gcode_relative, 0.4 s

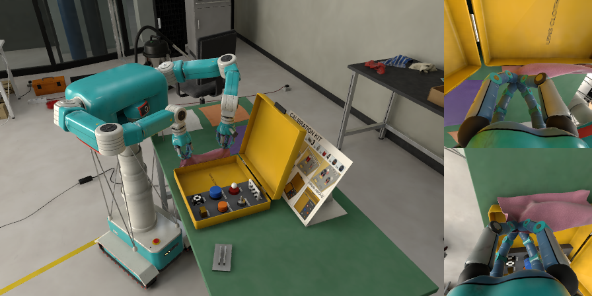R 405 20 107, 8 9 -99, 95 29 10, 6, tips 0 -9 123, 8 0 121, 0 10 123, -9 0 122. L 491 184 108, -5 -11 -99, 30 -95 10, 0, tips 0 6 120, 9 0 121, 0 -7 120, -4 0 119. Base. Camera 1292 -799 952, -53 64 -56, 77 63 -1

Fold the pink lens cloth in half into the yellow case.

T1 G91 G1 X23.3 Y-13.1 Z-16.0 A-0.3 B-0.7 C0.0 S0.0
T2 G91 G1 X22.2 Y-13.2 Z-16.0 A-0.5 B-0.7 C0.0 S0.0
